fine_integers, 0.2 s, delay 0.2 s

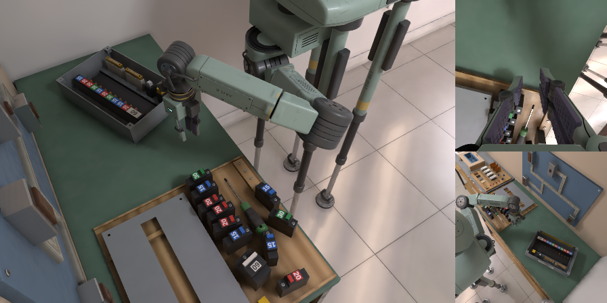R 534 56 133, 0 -1 -100, -97 -25 0, 26. Base. Camera 792 680 923, -32 -51 -80, -84 54 -1
53415,5568,13293,24824,-19171,47,2630,0,0,0

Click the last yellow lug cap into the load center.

54949,16040,13253,24578,-19610,22,2631,1,2,0
